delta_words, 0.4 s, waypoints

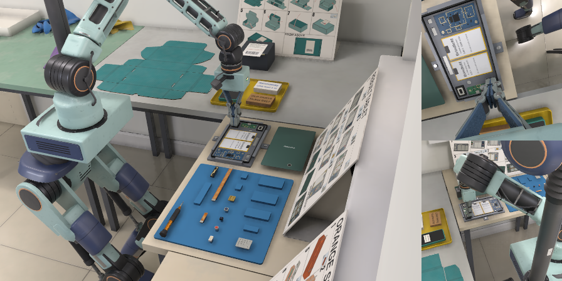R 14 828 1307, 0 100 0, -93 0 37, 0. Base. Camera 1642, -4 57 82, 100 8 0

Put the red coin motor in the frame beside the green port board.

R left 21 up 24 near 153 cw 1 open 20
